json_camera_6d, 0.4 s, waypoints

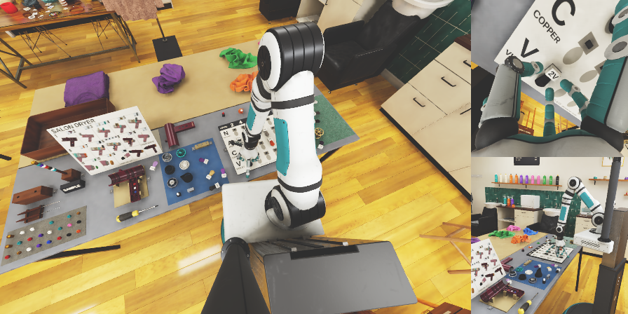R 75 8 924, 1 44 90, 97 -22 10, 42, tips 0 -30 146, 112 -37 129, 17 23 147, -17 23 146, -112 -37 129. Base. Camera 1688, 0 -43 -90
{"arm": {"position": [0.075, 0.008, 0.924], "rotation": [-0.241, -0.870, 0.430, 0.970, -0.222, 0.096], "gripper": 0.042, "thumb": [0.000, -0.030, 0.146], "index": [0.112, -0.037, 0.129], "middle": [0.017, 0.023, 0.147], "ring": [-0.017, 0.023, 0.146], "little": [-0.112, -0.037, 0.129]}, "base": [0.000, 0.000, 0.000]}

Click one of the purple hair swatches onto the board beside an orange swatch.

{"arm": {"position": [0.013, -0.003, 0.897], "rotation": [-0.468, -0.793, 0.391, 0.884, -0.426, 0.195], "gripper": 0.042, "thumb": [0.000, -0.030, 0.146], "index": [0.112, -0.037, 0.129], "middle": [0.017, 0.023, 0.147], "ring": [-0.017, 0.023, 0.146], "little": [-0.112, -0.037, 0.129]}, "base": [0.000, 0.000, 0.000]}
